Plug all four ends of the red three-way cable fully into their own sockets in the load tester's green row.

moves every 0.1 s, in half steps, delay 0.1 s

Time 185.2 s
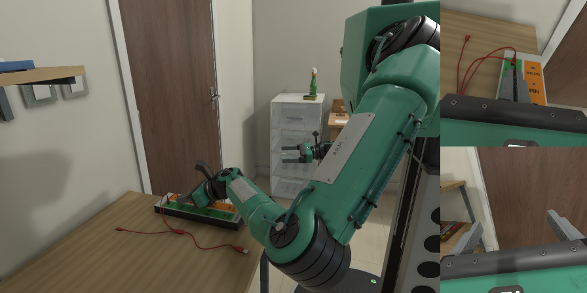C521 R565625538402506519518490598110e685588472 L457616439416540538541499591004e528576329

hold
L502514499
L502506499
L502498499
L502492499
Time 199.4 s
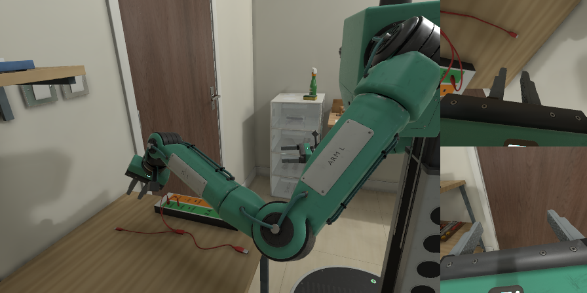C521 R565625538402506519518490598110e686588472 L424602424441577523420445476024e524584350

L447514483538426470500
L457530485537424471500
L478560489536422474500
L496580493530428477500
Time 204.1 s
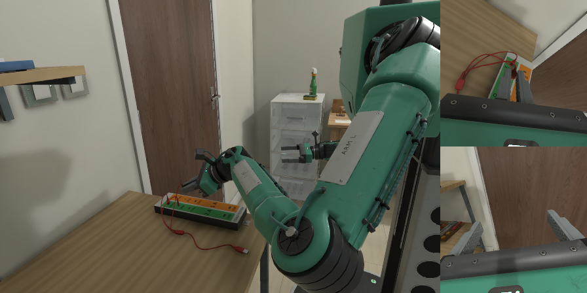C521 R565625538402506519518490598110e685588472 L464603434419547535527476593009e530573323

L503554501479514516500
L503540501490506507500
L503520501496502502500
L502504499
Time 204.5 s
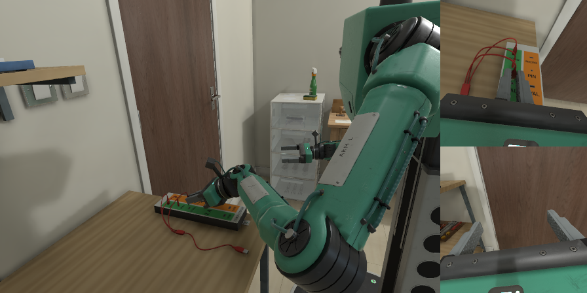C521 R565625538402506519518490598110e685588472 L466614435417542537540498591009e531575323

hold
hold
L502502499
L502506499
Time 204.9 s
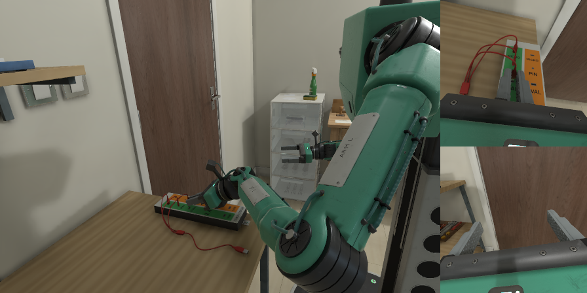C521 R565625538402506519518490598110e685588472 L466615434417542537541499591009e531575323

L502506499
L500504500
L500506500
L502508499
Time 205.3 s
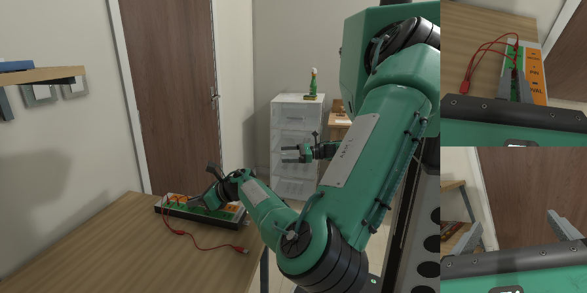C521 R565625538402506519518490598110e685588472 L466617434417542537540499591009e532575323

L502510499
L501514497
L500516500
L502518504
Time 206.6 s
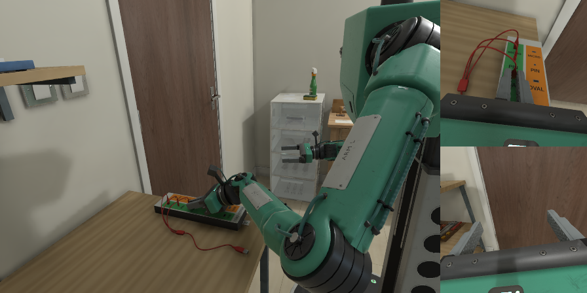C521 R565625538402506519518490598110e685588472 L466619434416540538541499591009e533577324

L500508500
L500502500
L502498499
hold
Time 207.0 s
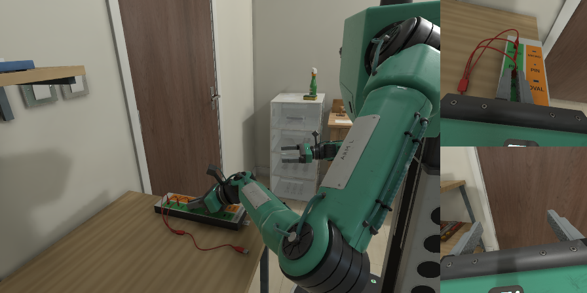C521 R565625538402506519518490598110e685588472 L466618434417542537541499591009e532576324

L502496499
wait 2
L502500499
L502502499500500500510
L502502499500500500509
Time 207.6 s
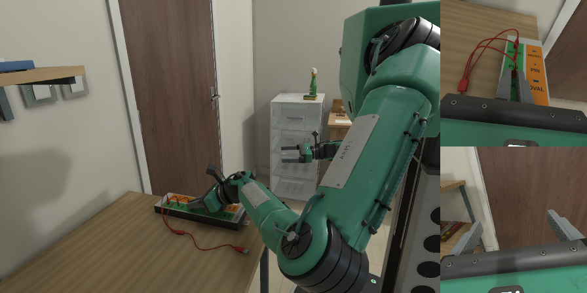C521 R565625538402506519518490598110e686588472 L466618434417542537541499591009e532576324

hold
hold
L504496500
L523484492
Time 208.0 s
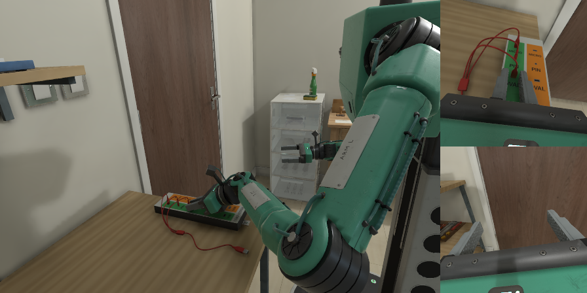C521 R565625538402506519518490598110e685588472 L466619434417542537541498591018e532576324

L537464484498500496500
L534436486493500492500
L523416488489502483503
L529428470478502464500
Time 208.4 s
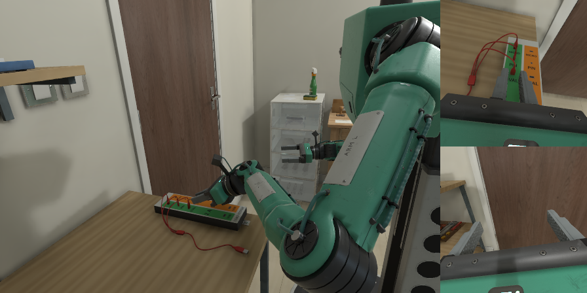C521 R565625538402506519518490598110e685588472 L472609431419547536541500591018e532573320

L546454446469502447503
L564484422462506434500
L575504407457508425504
L580510400455508422500
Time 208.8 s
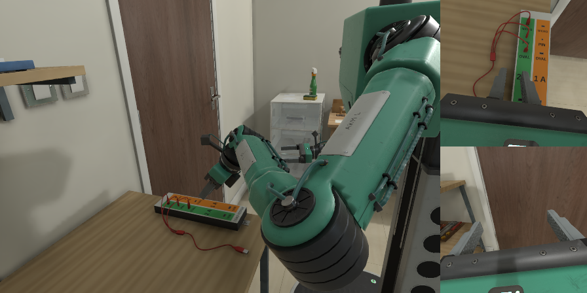C521 R565625538402506519518490598110e685588472 L481602418446581522544505590029e525557314

L581510401457508421503
L576518409459508420500
L568528420462506423500
L546554450470504437500
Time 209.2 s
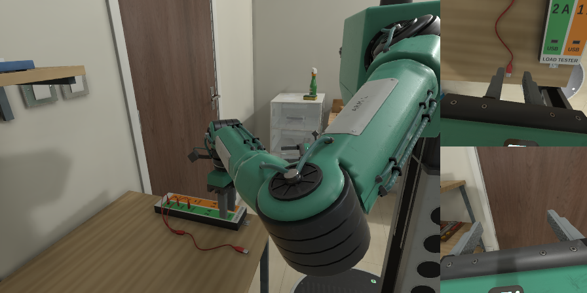C521 R565625538402506519518490598110e685588472 L497607397501600494552505585031e522547310

L524578478479504452500
L512576493486504471500
L505554497493502488500
L504528500497500495500
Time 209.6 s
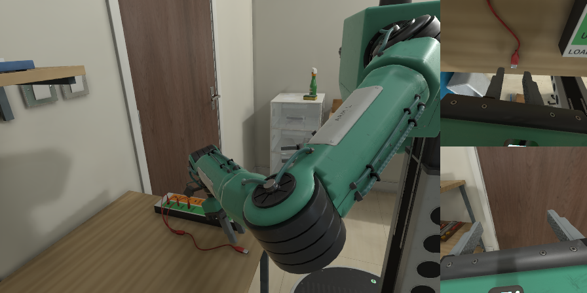C521 R565625538402506519518490598110e686588472 L502622392530593479556501583031e520553317

L502508499
hold
hold
L503514501499494503500
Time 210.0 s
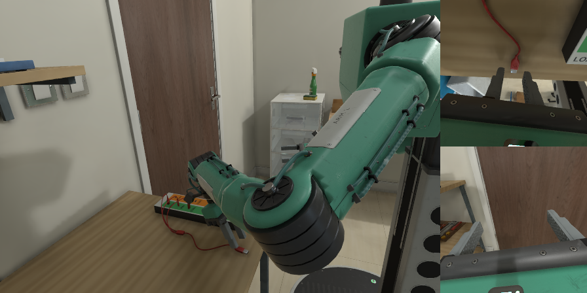C521 R565625538402506519518490598110e686588472 L502624392531593479555500583031e520555318

L503528501499490503500
L504530500
L503520501500498500500
L503508501
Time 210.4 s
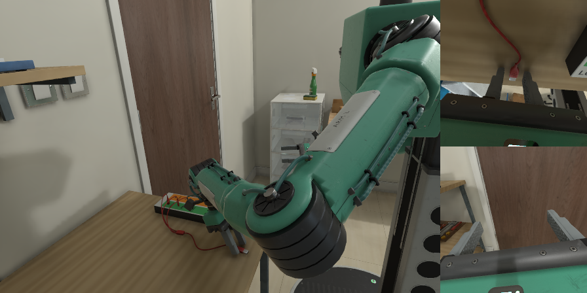C521 R565625538402506519518490598110e685588472 L502630392531593480552501586031e520557318

hold
L502502499500500500469
hold
L502502499
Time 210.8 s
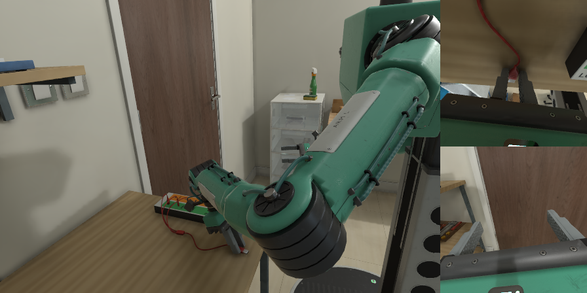C521 R565625538402506519518490598110e685588472 L502630392532593480552501586015e521557319

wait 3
L502496499
L500488500
L496468502501500506500
L490446507504498511500
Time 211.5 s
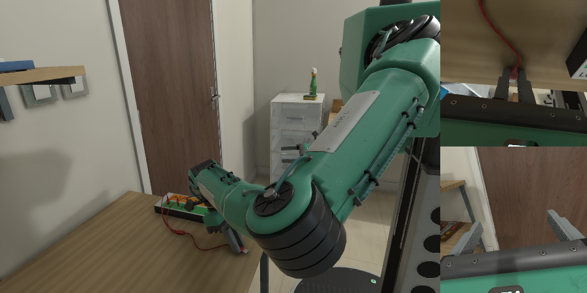C521 R565625538402506519518490598110e685588472 L502629392532593480552501586014e520557318

L481424515508498519500
L473412522513498527500
L471416534521498543500
L475432546527496558500
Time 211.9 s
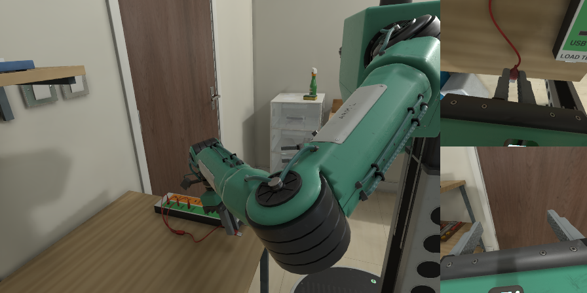C521 R565625538402506519518490598110e685588472 L498614395518597486550503586014e520551315

L483464557532494571500
L491488562538494577500
L497496561538496575500
L499494557538498570500
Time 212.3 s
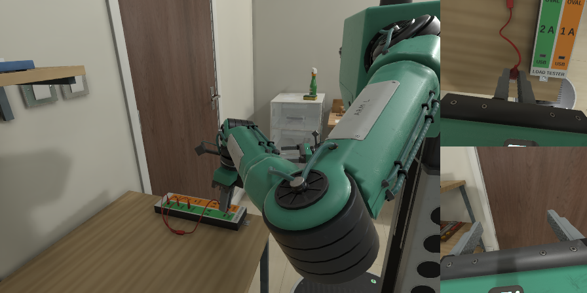C521 R565625538402506519518490598110e685588472 L493604406469595510545505589014e525550308

L500496555535498565500
L501498552534496563500
L503504546534496561500
L505530529526498547500
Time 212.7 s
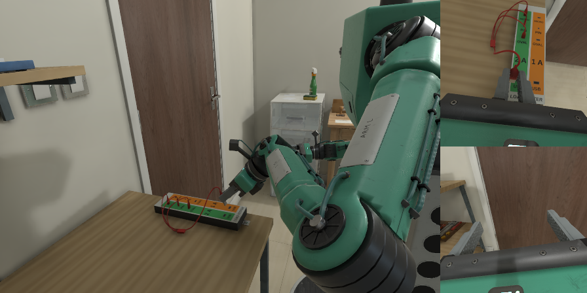C521 R565625538402506519518490598110e685588472 L493603418429563531541501591014e534561308

L504554511517500532500
L504556503509500516500
L502542499504500507500
L500522500
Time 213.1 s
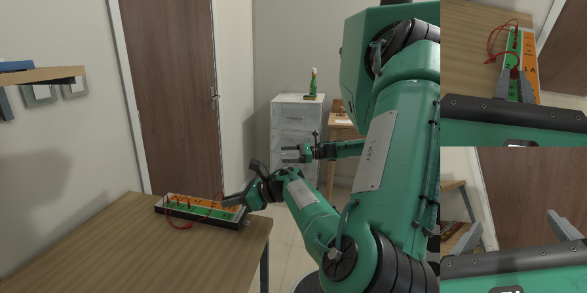C521 R565625538402506519518490598110e685588472 L494612422416539538541498591014e543571309

hold
hold
hold
hold
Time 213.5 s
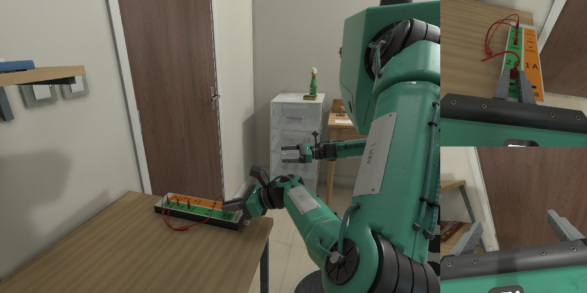C521 R565625538402506519518490598110e685588472 L494615422416538538541498591014e543572310

hold
hold
L502504499
L502508499
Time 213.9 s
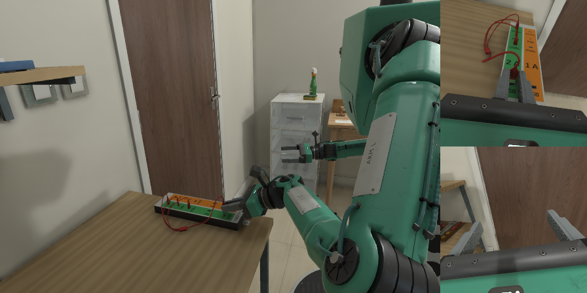C521 R565625538402506519518490598110e685588472 L494615422416538538541498591014e543572310

L503506501
L503504501
L503506501
L502508499e495498503
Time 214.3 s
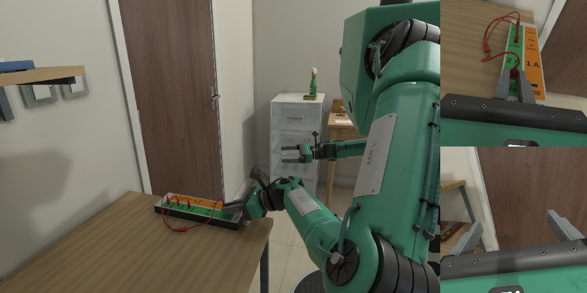C521 R565625538402506519518490598110e685588472 L494616422416538538541498591014e544572310

L502512499
L501516497
L502516499
L501516502
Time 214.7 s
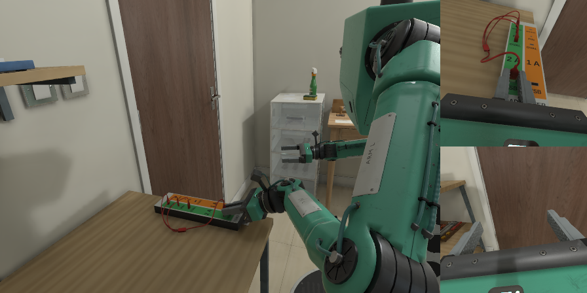C521 R565625538402506519518490598110e685588472 L494617422415536539541498591014e543572310

L501516502
hold
L500514500
hold
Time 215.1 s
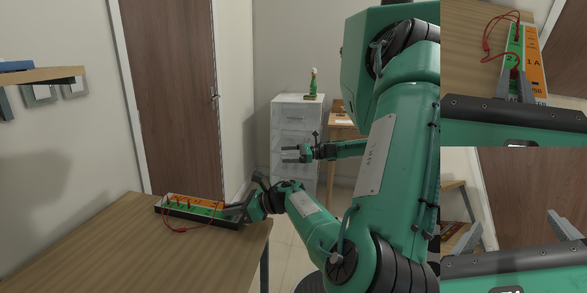C521 R565625538402506519518490598110e685588472 L494618422415536538540498591014e544573310

hold
hold
L500514500
L500516500
L500520500
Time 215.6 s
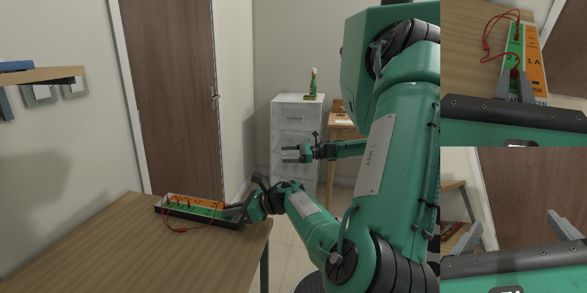C521 R565625538402506519518490598110e685588472 L494619422415536539541498591014e544573310

L500520500
L500520500
L500520500497500495500
hold
hold
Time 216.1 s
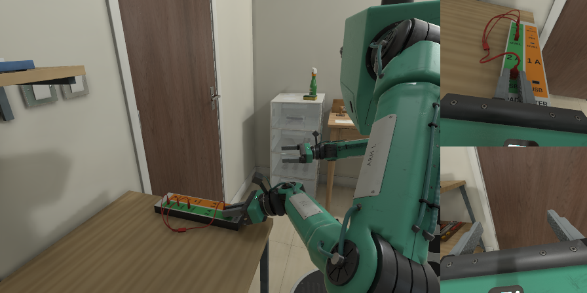C521 R565625538402506519518490598110e685588472 L494619422415535538540498591014e544574311

L500516500
L500510500
L500504500
L500498500
hold
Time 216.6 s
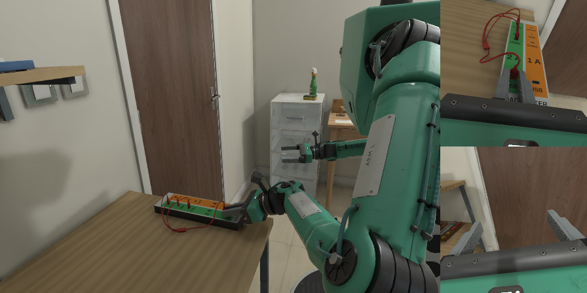C521 R565625538402506519518490598110e685588472 L494619422415537538541498591014e544573311

hold
L502500499
L502502499500500500510
L502502499500500500509
hold
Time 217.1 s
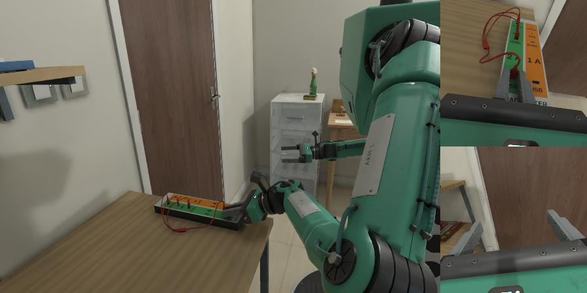C521 R565625538402506519518490598110e685588472 L494619422416538538541498591022e543573310

L501500502
L503496501
L504474500498500496500
L506450499494500489500
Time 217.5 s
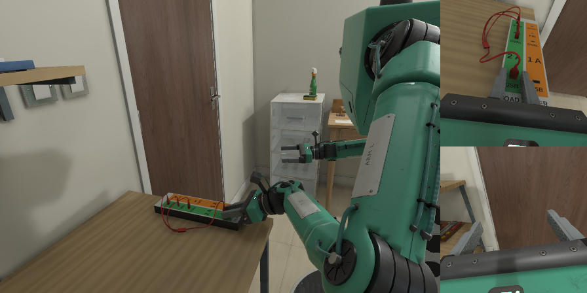C521 R565625538402506519518490598110e685588472 L494619422416538538541498591023e544573310

L506436499489500479500
L506432499484500466507
L506430499480502459500
L507430501479502457526
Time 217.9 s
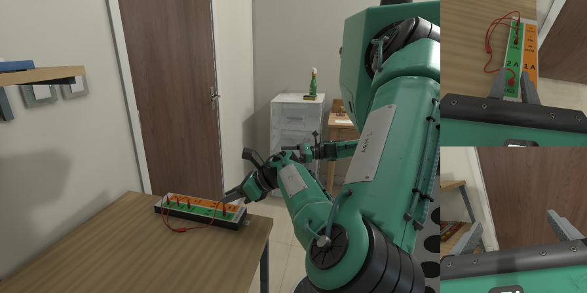C521 R565625538402506519518490598110e685588472 L495605421425557534540499592030e538566309

L509428500479502457500
L511430499481502458510
L511440499483500464500
L508456498488500474500
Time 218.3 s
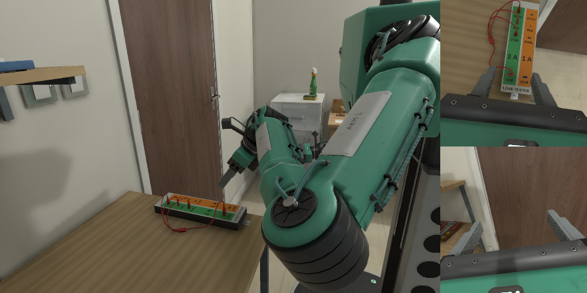C521 R565625538402506519518490598110e685588472 L496590421447581524541500591060e525557314

L506476499494500485500
hold
hold
hold
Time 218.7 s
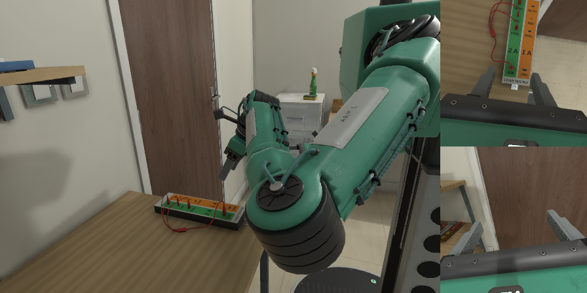C521 R565625538402506519518490598110e685588472 L497586421455587521541500591060e520554317

hold
hold
hold
hold
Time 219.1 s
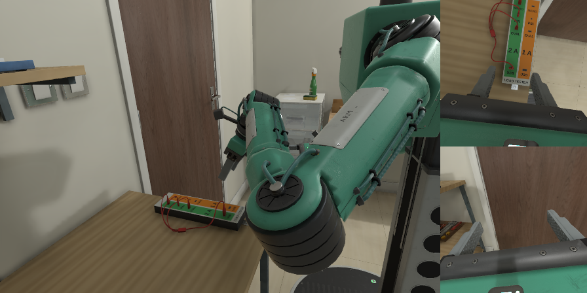C521 R565625538402506519518490598110e685588472 L497586421455587521541500591060e520554317

hold
hold
hold
hold
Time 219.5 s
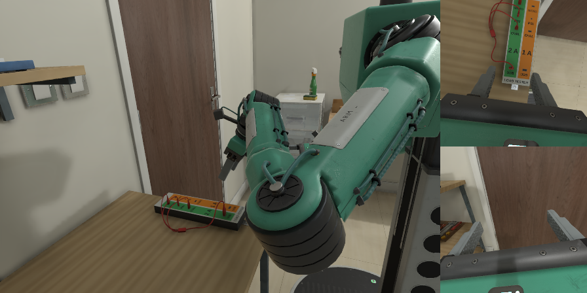C521 R565625538402506519518490598110e685588472 L497586421455587521541500591060e520554317

done
